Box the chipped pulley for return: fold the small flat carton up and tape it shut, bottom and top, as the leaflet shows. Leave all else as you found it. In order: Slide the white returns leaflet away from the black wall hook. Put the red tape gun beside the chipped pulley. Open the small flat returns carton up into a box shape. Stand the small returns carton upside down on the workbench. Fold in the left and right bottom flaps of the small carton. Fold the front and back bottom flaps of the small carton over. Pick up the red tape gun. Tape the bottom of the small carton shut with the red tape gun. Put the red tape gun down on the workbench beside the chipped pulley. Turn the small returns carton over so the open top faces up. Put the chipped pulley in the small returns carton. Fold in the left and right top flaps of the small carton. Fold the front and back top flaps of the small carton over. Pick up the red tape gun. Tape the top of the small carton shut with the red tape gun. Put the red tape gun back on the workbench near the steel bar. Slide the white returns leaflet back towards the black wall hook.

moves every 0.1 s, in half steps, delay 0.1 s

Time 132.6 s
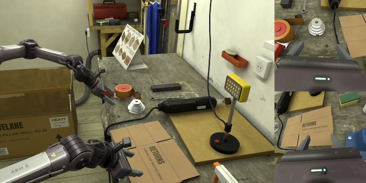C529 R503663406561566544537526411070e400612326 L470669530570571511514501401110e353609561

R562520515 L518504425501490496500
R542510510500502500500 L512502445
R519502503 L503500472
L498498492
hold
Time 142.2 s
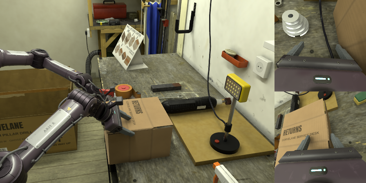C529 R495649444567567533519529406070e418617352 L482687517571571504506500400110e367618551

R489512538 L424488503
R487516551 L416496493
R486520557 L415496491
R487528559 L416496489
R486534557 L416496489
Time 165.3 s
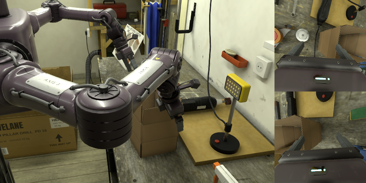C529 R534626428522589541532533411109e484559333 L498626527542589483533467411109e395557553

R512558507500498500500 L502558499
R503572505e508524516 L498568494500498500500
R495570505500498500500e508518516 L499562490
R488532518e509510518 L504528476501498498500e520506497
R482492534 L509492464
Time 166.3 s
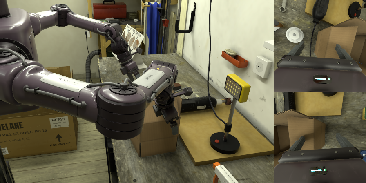C529 R532642444521589540533532411108e491566347 L505642514543589485535468412108e407562550

R482538534491498496500 L511538462509502504500
R488536518481498492500 L505536478519500508500
R495532503473500491500 L497532490526500512500
R500530492470500489500 L494530502530502513500
R504526484470500489500 L493528512530502513500
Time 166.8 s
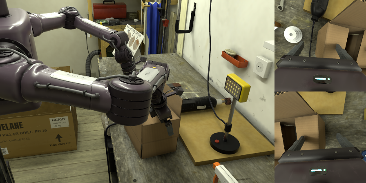C529 R530650448527593526535516408109e494567358 L506649509537593499536484408109e417563546

R506526476477500492500 L489526520521500509500
R509524471488500495500 L485526522512500505500
R510522466 L484522527507500504500
R510516466 L484518527
R508512467 L484512527e495498503
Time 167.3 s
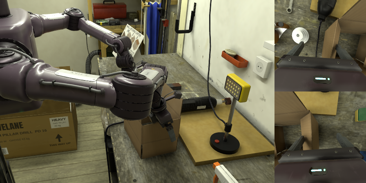C529 R532656443531594516536504407110e495568362 L504656515533594510536497407110e421564544

R507508471 L485508522
R500498492 L493500504
R491488515e505490526 L502492483
R486474533502500501500 L510476466498500499500
R483466538509500504500 L515464461491500496500
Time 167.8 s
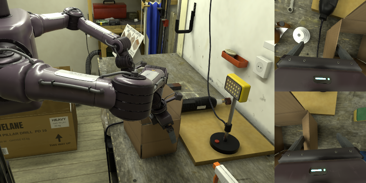C529 R532655443531594515536503407110e495567362 L504655514533594510536497407110e421564544

R487464528520500507500 L510464468480500493500
R491468513528500511500 L504470482472500489500
R496470499530500513500 L497470495470500487500
R498466494528500511500 L494464502472500489500
R500448492518500506500 L495442505484500494500
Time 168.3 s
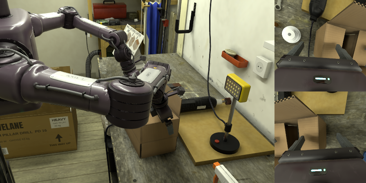C529 R530646448523591535534526410109e494566355 L506646509541591490535474410109e414563547

R502426491506500500460 L496420507493502498460
R502416491502498499460 L498414507499508498460
R497416490501492498460 L499424504503516497460e496468501
R486428495502484493500 L505438497504526493500
R474446503505476488500 L512452491504532491460
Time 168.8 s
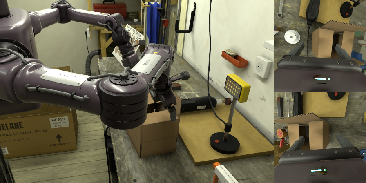C529 R530626446522588542538532413103e491560347 L506626511543589483526469408100e407557550

R461464508507472488460 L523464486504534491460
R454474512507470486460 L532472479504536491460
R450484515509472485460 L537482476505534488460
R448492516509472485460 L538490473505534488460
R444494515508472483462e492498484 L536494472505534488465
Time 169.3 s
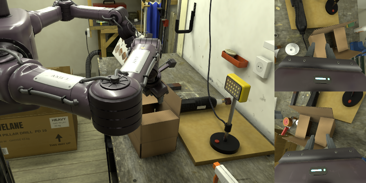C529 R518619449521582553563530428031e489559340 L514619506544585472492473404028e411554548

R444492517508474483500e495500487 L537494474505532486500
R444492517508474483500 L537492474504532484500
R444494517508474481500 L537494474504532484500
R444494515508474481500 L537494474504532484500
R444494515508474481500 L538492473504532484500
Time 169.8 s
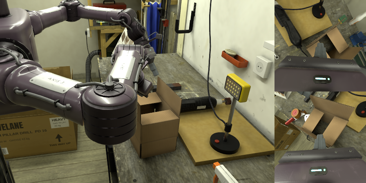C529 R502617455519574564585521451000e486560335 L526618498544581461456481412000e422554543

R446492516508476481500 L538492473506532482500
R446492516509476479500 L537494474505532480500
R446492516509476479500 L535494476504530482500
R446492516507478480500 L535492476504528482500
R456494514506484484500 L530492480504524484500
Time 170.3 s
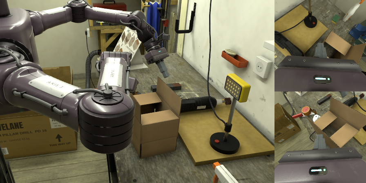C529 R490615459517566573595507471000e485562333 L536616492544576452432493427000e429553538

R467496509505488488500 L521496484503518487500
R482496503 L510496491
R492498500501498498500
hold
hold
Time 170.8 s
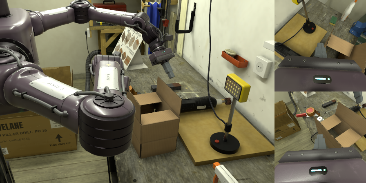C529 R484615460516563576598501478000e484564333 L541616489544573448424499435000e433553534

R498498501
hold
R501500502 L498500501
R501500502
L498500501
R498500501
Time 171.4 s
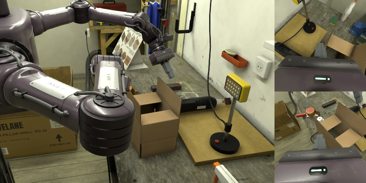C529 R484615461516563576598501478000e485564333 L541616490544573448424499435000e433554535

hold
hold
R500512506 L497510497500502500500
R502528516500502500500e512510522 L499524496
R506548530500504500500e518518539 L501544496502504499500
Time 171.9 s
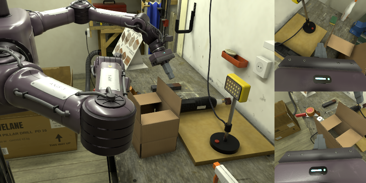C529 R485617462517563576598501478000e485565334 L541618489544573448424499435000e434554534

R508560539500504500500 L501558496502506499500
R505558536 L501556496
R505542528 L497540495
R517514518 L483514490
R530494513 L468492488
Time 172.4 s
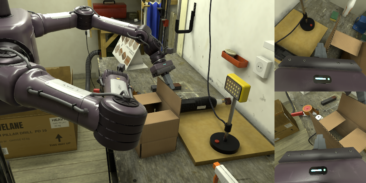C529 R489630471518563575597501476000e490572345 L541630488542574447422499437000e436560533

R540488512 L457488485
R548494516 L454494483
R552506517 L452504482
R552514517 L447514481
R547520514 L447526479
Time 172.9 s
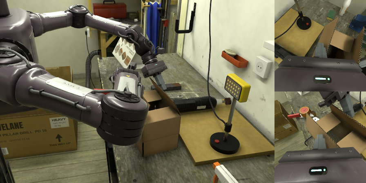C529 R500631476517564575597502477000e491571349 L530630484543573448423501437000e427560540

R545526513501504498500 L449534478e485510512
R537534509 L456542481
R529542507 L465548484499502502500
R522542505 L474550488
R515538502 L483546492
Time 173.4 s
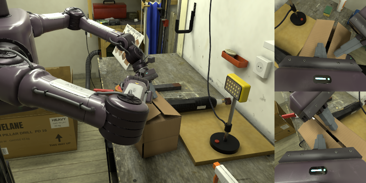C529 R508640479518563576597501476000e492576353 L521640481544573447423500437000e423565543

R508524500 L488530495
hold
R497506497
hold
R497504495 L498500499
R495490495 L500486500
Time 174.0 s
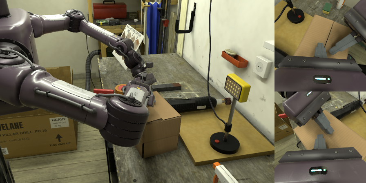C529 R510643479519562576597501475000e491577353 L520644480543573447422500437000e423566542

R490472494 L504468501
R479456491e504472491 L516452506
R467450486 L528444511
R457454485 L541446514
R453458479501500502500 L544452517
